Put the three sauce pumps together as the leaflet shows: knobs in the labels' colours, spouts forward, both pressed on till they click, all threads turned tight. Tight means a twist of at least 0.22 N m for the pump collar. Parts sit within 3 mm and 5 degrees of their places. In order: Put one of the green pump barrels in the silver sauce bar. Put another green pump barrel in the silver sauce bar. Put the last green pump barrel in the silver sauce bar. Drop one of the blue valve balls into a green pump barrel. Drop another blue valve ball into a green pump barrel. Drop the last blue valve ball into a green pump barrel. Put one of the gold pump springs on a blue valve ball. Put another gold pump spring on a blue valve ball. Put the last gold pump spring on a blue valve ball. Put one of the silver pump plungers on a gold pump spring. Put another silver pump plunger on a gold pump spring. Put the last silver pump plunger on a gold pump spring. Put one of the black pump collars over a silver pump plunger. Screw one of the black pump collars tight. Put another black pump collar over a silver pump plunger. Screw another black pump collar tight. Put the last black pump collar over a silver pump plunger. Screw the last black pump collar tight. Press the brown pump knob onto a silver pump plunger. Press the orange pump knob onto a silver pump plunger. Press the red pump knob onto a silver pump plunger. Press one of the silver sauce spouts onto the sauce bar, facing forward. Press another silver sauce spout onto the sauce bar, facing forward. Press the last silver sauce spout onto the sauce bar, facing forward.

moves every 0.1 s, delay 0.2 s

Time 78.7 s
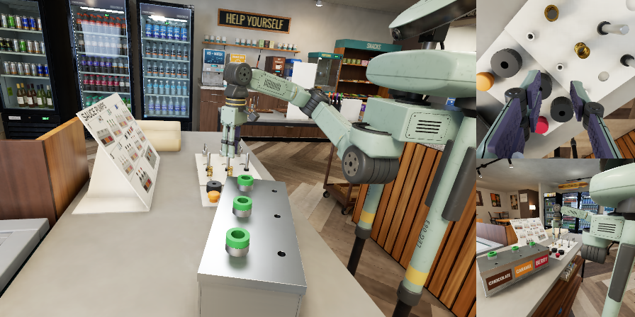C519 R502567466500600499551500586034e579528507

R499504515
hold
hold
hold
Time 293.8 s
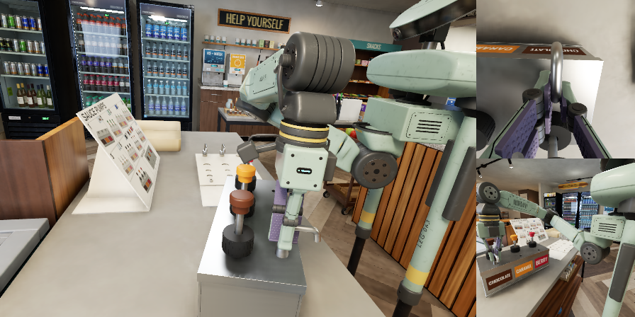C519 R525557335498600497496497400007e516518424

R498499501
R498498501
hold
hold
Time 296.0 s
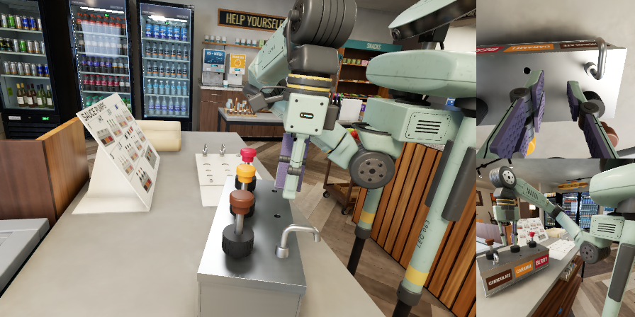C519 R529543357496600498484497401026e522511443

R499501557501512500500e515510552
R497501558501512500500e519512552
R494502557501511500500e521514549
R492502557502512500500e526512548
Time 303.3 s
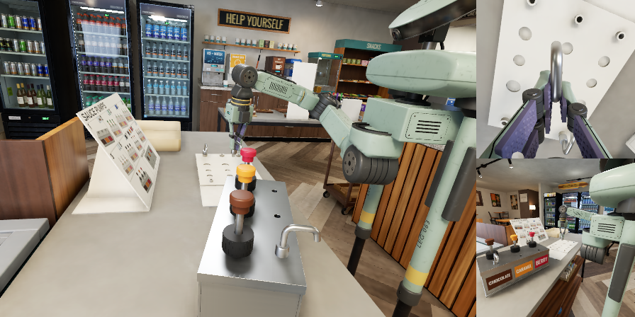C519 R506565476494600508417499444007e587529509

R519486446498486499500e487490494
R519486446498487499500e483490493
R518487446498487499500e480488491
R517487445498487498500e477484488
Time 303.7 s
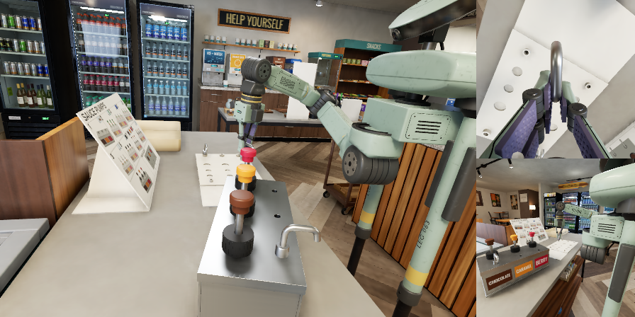C519 R513560453493600505429499429007e582525507

R517487444498486498500e474484486
R516486445498486499500e471484483
R516487445498487499500e470483480
R515487445498487499500e469481476
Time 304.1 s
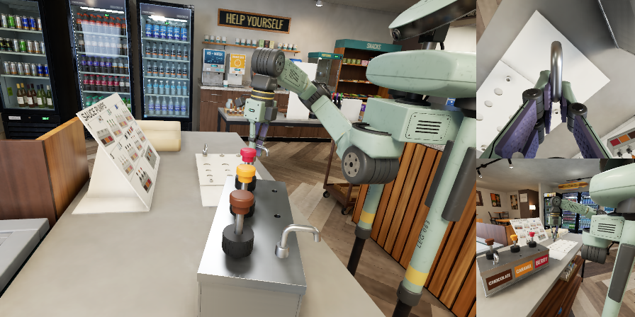C519 R520555430494600502445499417007e572518501

R514491444498486499500e460489473
R512494443498486498500e452496469
R511498441498486498500e445503463
R510499442499487499500e448503458
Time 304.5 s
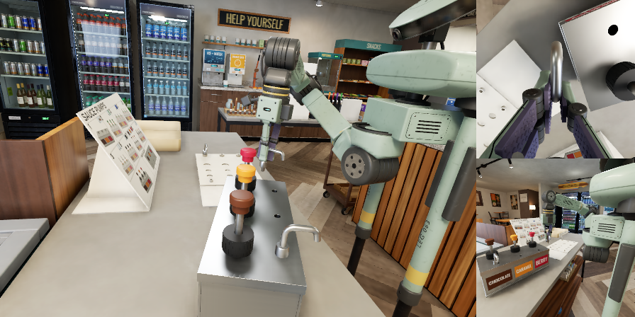C519 R525551407496600500462498408007e555513490

R509500443499487499500e455499454
R508500442498486499500e455504449
R506500442498486499500
R503501445499488499500
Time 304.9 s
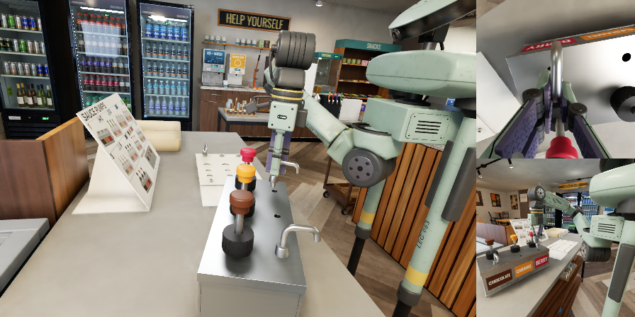C519 R528550383498600498480498402007e535513471

R502500456499492499500e478502457
R501500468499495500500e481509466
R499501482e487510481
hold
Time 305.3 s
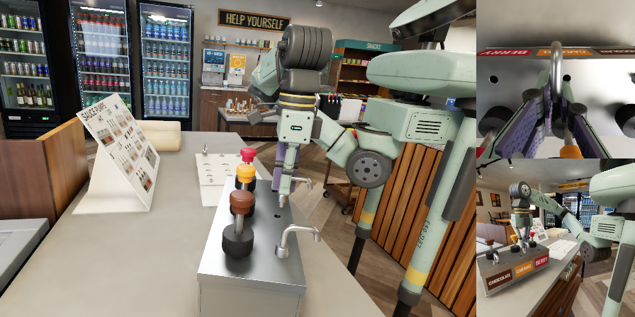C519 R529551364500600498493498400007e523515452

hold
hold
hold
R496502500
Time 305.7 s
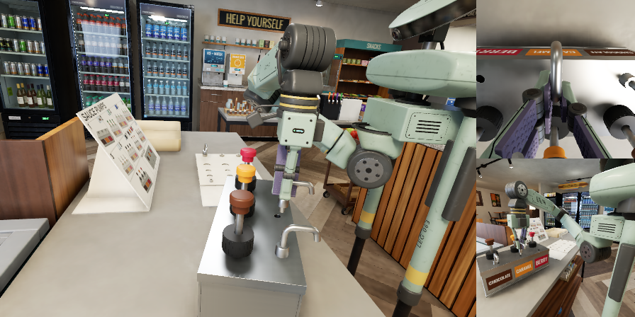C519 R529551363499600497494497400007e522516451

R493505501500500499500
R495506501
R498507501
R500506500
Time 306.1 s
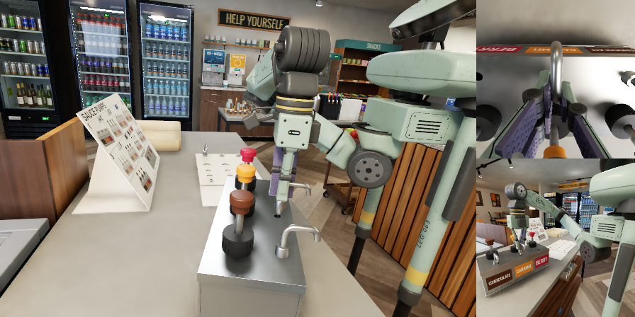C519 R527553363500600497494497400007e521517451

R500505500
R500503500
hold
hold
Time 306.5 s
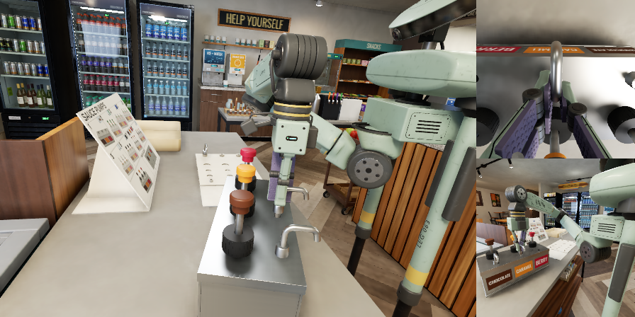C519 R527555363500600497494497400007e521519452

hold
R500505500
R500509500
R500511500
R500511500
R500514501e500504504
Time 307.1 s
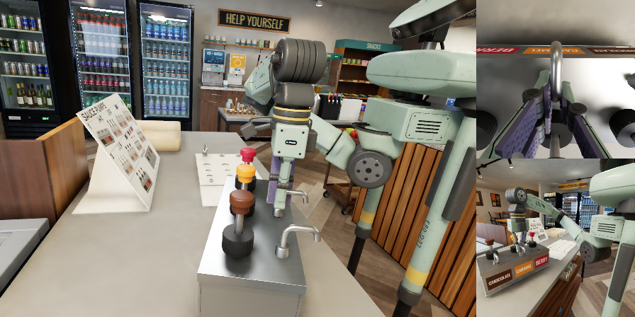C519 R527557363500600497494497400007e520520452

R500517501
R500518501
hold
hold
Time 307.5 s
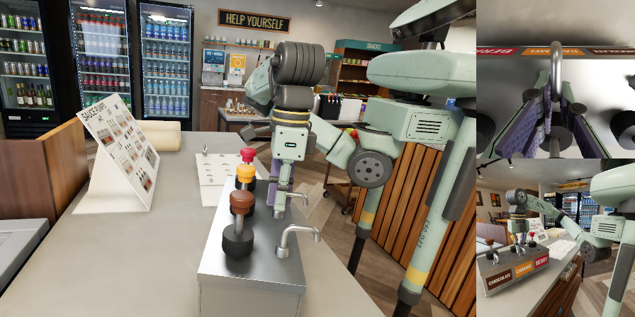C519 R527557363501600496493496400007e521520452

R499512501
R499506501
R500502501
R500498501
hold
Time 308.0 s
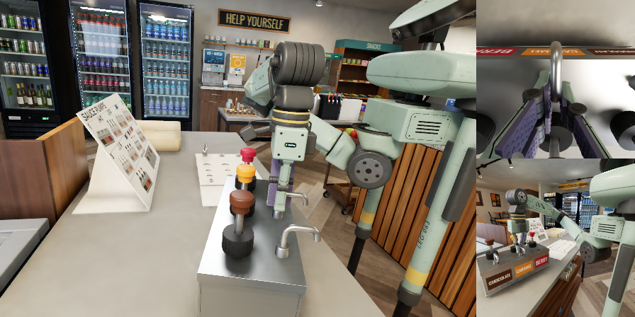C519 R527557363501600496493496400007e521520452

R500497501
hold
hold
R500497501500499501519
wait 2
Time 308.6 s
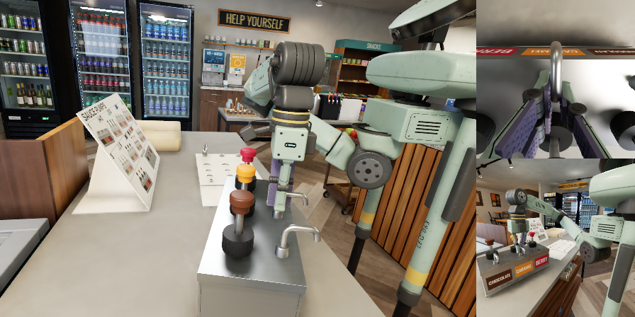C519 R527557363501600496494496400007e521520452

R499499501501500500500
hold
hold
hold
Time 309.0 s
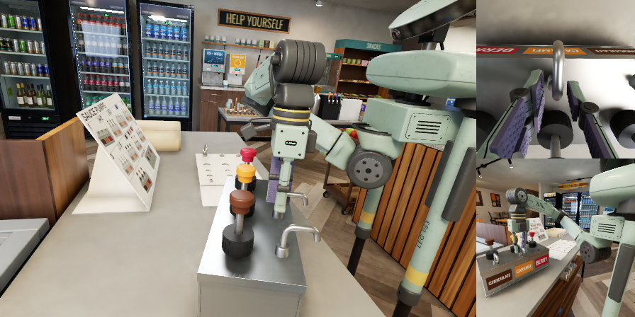C519 R527557363500600497494497400026e521520452

hold
R500486500e504491499
R501474501e506486498
R502470507e507487502
R502476515500502500500
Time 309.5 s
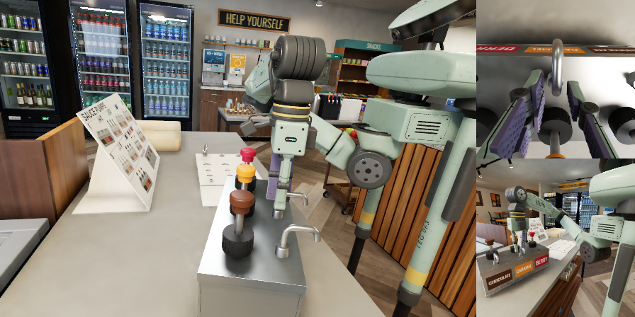C519 R527551363500600497494497400026e522517451

R501486530500505501500
R502496543500508501500e515505539
R500501552501511500500e520508548
R498502555501513500500e523511549
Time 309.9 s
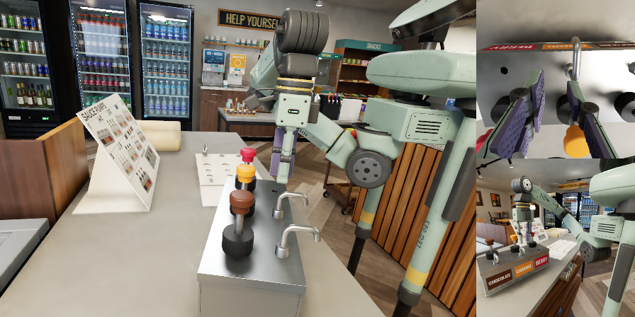C519 R528545375499600496488496401026e527516461

R495503556501513501500e525515548
R492504557501513501500e535509548
R489505554501513500500e542503545
R487508555501513500500e548501543
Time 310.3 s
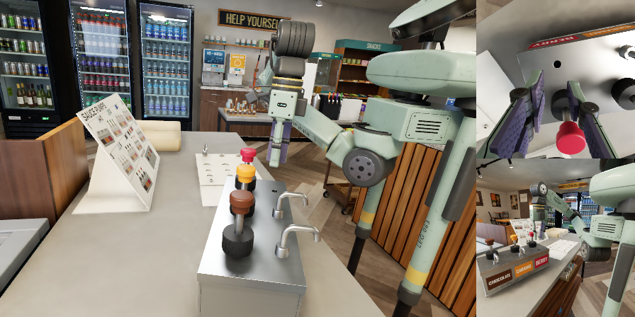C519 R527546398497600497470496405026e538521482

R484510554502513501500e547502537
R482511553502513501500e547499530
R480510552502513501500e544499524
R478510552501513501500e536505520
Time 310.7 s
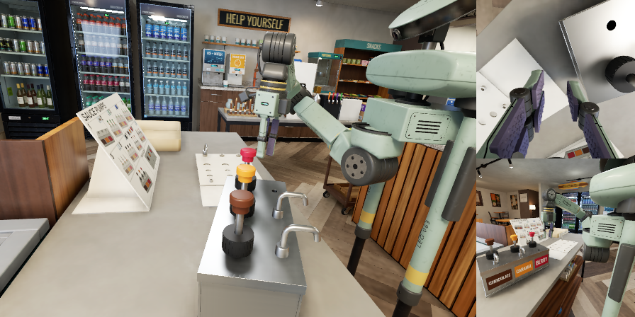C519 R520550423496600499450498413026e559522497

R477510549501513501500e531502514
R475511550501513501500e530497510
R475510548502513501500e522499507
R474510549502513501500e513505506
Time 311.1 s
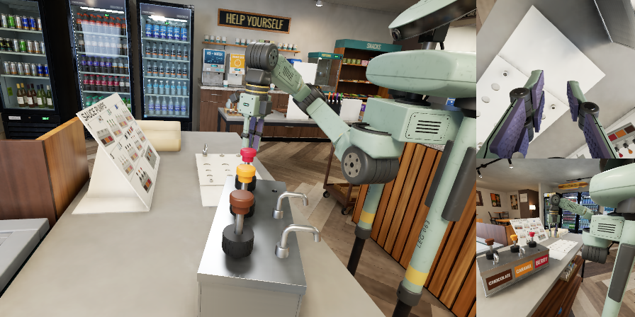C519 R512554442496600501437498423026e573523504

R472511548502513501500e507508505
R472511548502513501500e503507504
R471510547502513501500e500507503
R471510547501512501500e497505501
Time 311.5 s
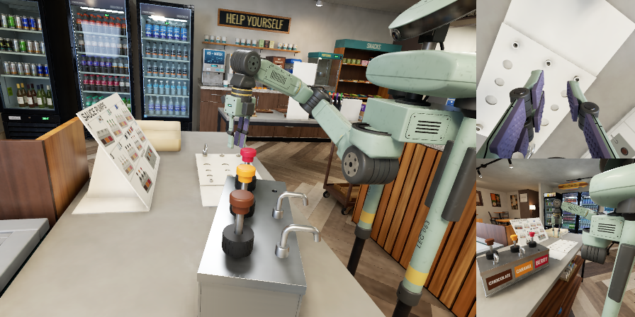C519 R501558463496600503423499436026e577525506

R472511546501512501500e494505500
R471510547502513501500e491505499
R471510547502513501500e488504498
R472511548502513501500e486504497
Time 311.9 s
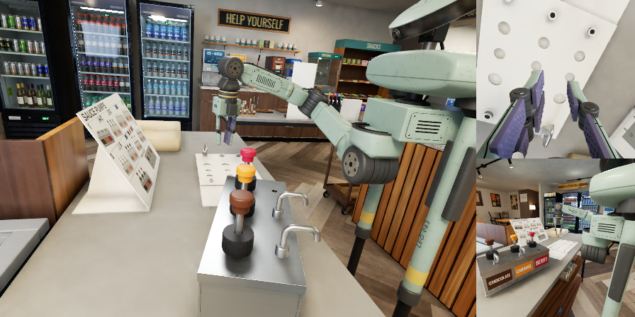C519 R490563483496600505413499451026e575528506

R473511547502513501500e484505496
R473511548502513501500e483506495
R474510547502512501500e478504493
R477510545502511501500e479505493
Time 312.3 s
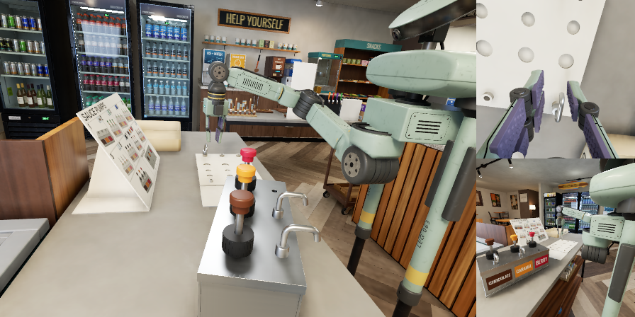C519 R480567504497600508405500468026e569530505

R482508537502508501500e482504493
R487507526501504501500
R493503512
R496501504
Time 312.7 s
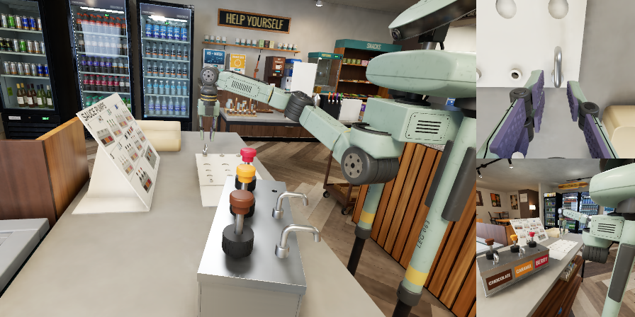C519 R473571520498600509402500480026e561532502

R498500499501500500500
hold
R499501499
R500509500501499501500
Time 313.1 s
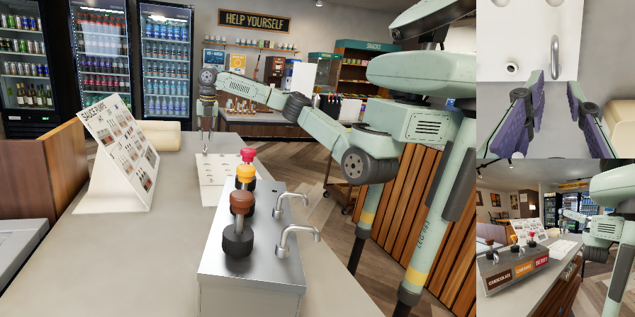C519 R472571521498600510402500480026e560532502

R500519500502499501500
R500526501
R499527502
R499521503e503508503
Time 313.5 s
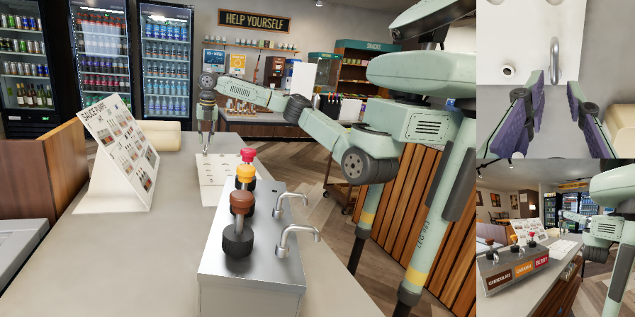C519 R472578521497599511402500479026e562536504

R500512502
R500503500500500501500
hold
hold
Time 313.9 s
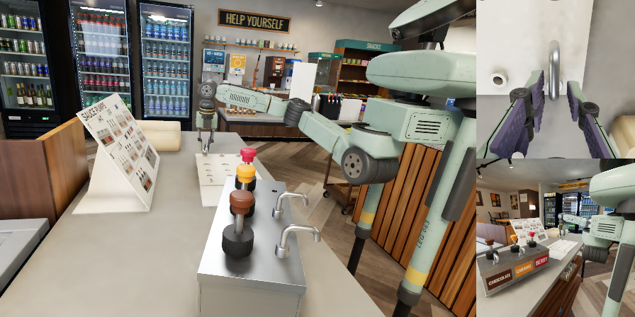C519 R472584522497599511402499479026e563538505

R500500500500500500474
hold
hold
hold
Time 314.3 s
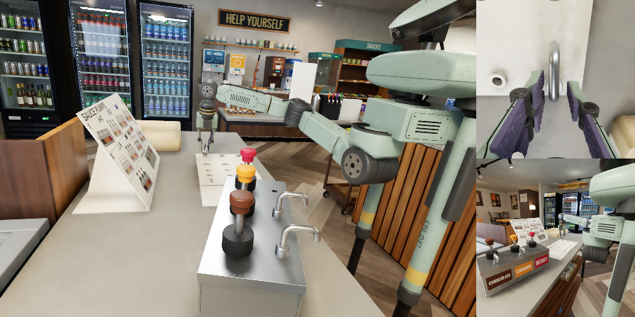C519 R472584522496599512402499479022e563538505

hold
hold
hold
hold
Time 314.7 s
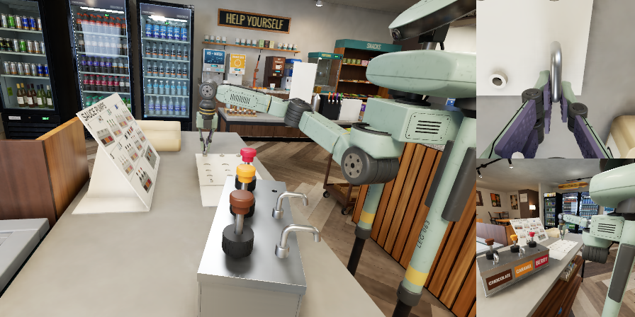C519 R472584522496599511402499479008e563538505

hold
hold
R500499500
R500494499
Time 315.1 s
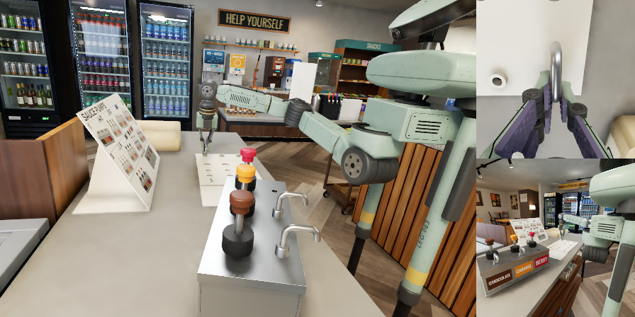C519 R472584522496599511402499479007e563538505

R500488499
R501484498
R501485498
R500491499
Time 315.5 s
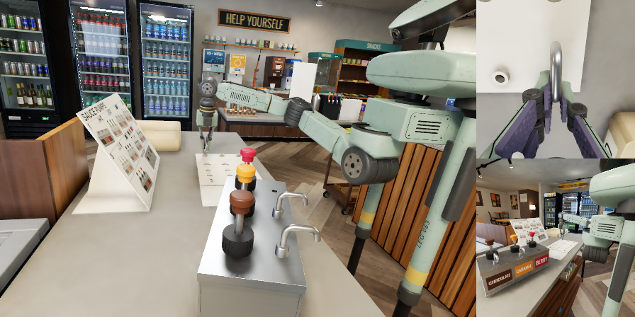C519 R472579522496599511402499479007e563536504

hold
R500500500
hold
hold
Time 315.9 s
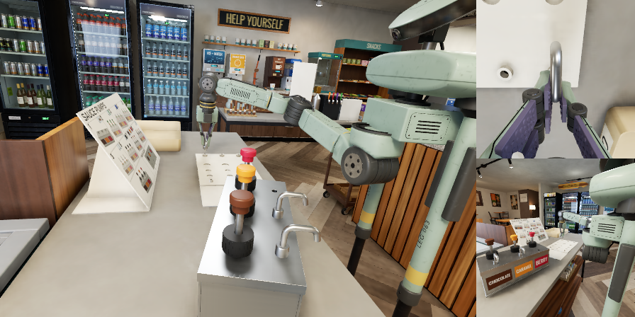C519 R472577521496599511402499479007e562535504

hold
R506497488500498500500
R512493474500496500500e514494505
R519489460499491500500e520493507
R522488453498487499500e521492506
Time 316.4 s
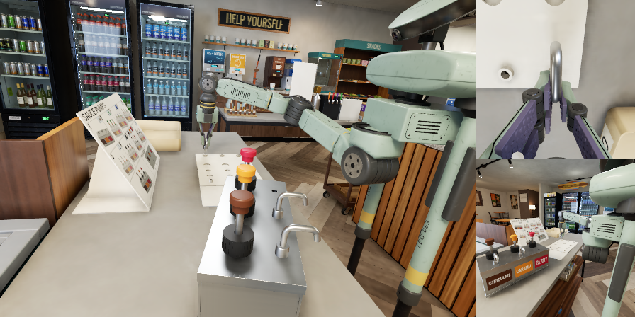C519 R474577518496599512403499477007e565534505

R524488450498485499500e518494505
R525487448498484499500e515493503
R525487448498485499500e512495502
R524487448497485499500e508495501
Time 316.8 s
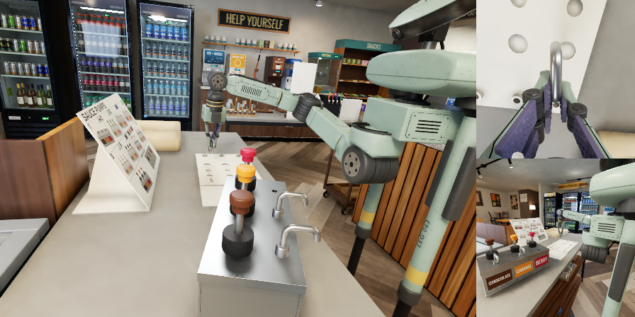C519 R482572498494599510408498460007e574531507

R524486448498484499500e505495500
R524486450498484498500e502495499
R524487449498484498500e499494498
R524487448498485498500e496494497
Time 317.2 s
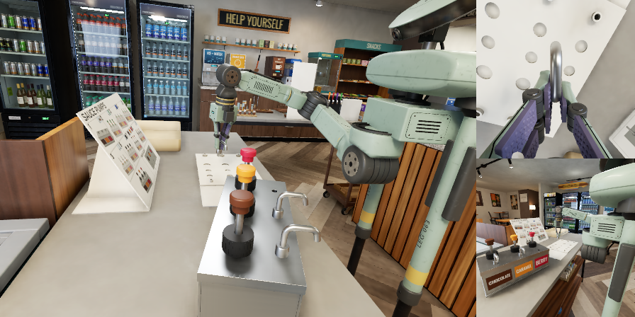C519 R492566477493600507420498440007e577529507

R524487447498484499500e493493495
R524487449498484498500e490493494
R524487449498484498500e486491492
R524487448498485498500e483490491
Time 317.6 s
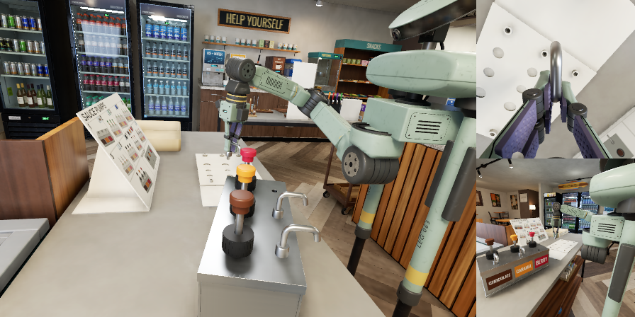C519 R502561455493600503435498424007e574526505

R524487448498485499500e482489489
R525486447498484499500e478488485
R524487448498484498500e476487483
R524488448498484498500e475485480
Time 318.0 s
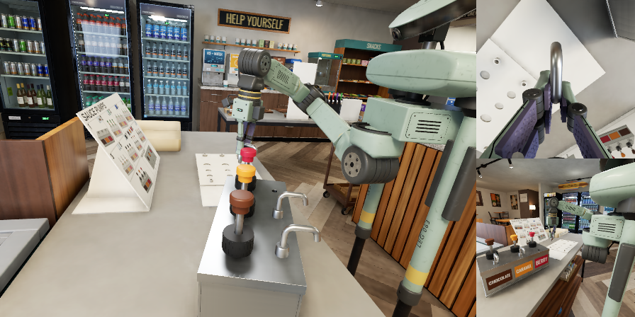C519 R512555433494600500453498412007e567521501

R524490447499484498500e473485477
R525493447499484498500e471486474
R525497447499485498500e462495471
R524499450498486498500e458502468
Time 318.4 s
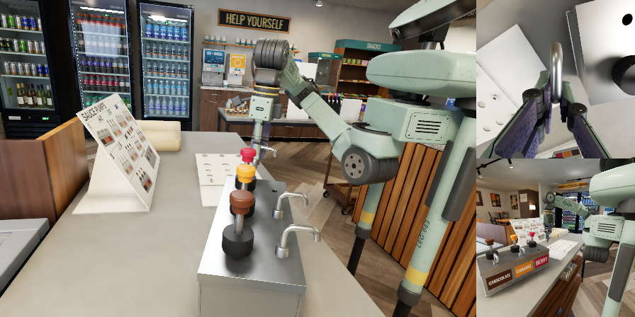C519 R521551412497600498475498403007e555514491

R519500459499490499500e467501472
R514501470499494499500e476500477
R508500484e486502487
hold
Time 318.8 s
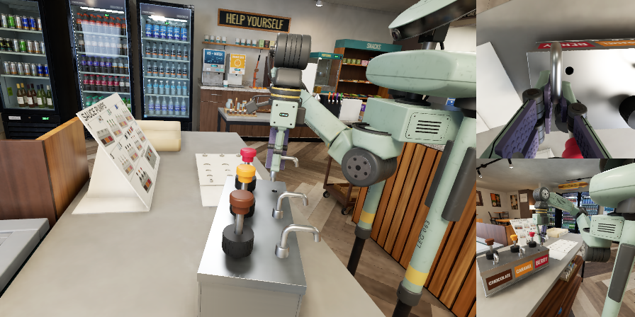C519 R530551393498600498491497400007e541514480

hold
R500500500
R499501500
R496503501499500501500
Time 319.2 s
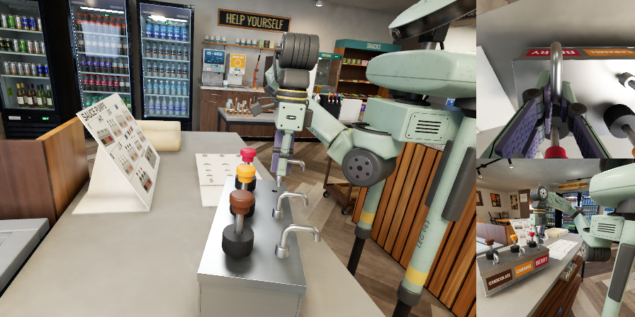C519 R531551390499600497493496400007e540515479

R493505501499500502500
R494506501499501502500
R497507500
R499506500
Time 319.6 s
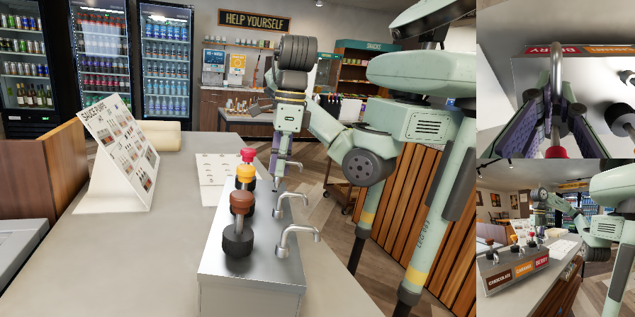C519 R529552390498600496493495400007e540516480

R500506500
hold
hold
R500501500
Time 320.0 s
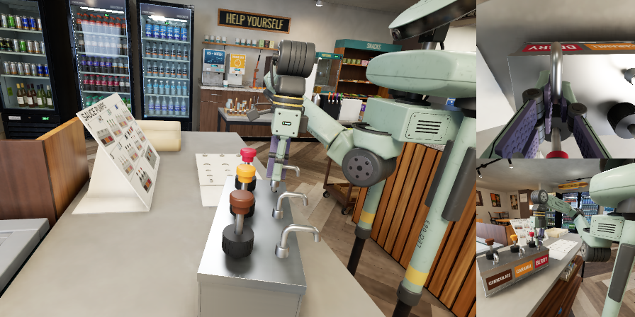C519 R529554390497600495492495400007e540517480

R500499500
R500500500
R499501499
hold
